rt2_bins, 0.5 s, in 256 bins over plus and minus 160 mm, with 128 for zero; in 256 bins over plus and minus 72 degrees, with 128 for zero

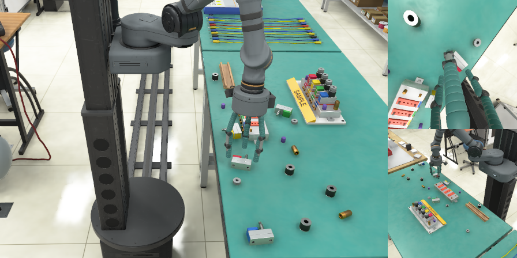R 371 -376 36, -4 -15 -99, -27 -95 15, 78. Base. Camera 156 -1263 759, 6 81 -58, 100 -5 3

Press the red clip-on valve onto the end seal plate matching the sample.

0 128 129 116 128 128 128 100 128 128 128
